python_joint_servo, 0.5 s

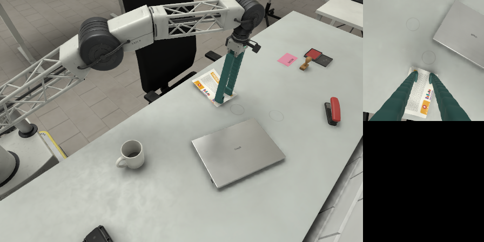R joints -63 58 32 0 90 60, 575 1012 777, 0 0 -100, 5 -100 0, 54. Torso joints 185. Camera 943 306 1535, -41 45 -79, 70 71 4
arm.servo_j([-1.099, 1.009, 0.565, 0.002, 1.573, 1.047])
arm.gripper.move(0.054)
torso.move(0.185)

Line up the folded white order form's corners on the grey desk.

arm.servo_j([-1.099, 1.005, 0.573, 0.001, 1.569, 1.047])
arm.gripper.move(0.050)
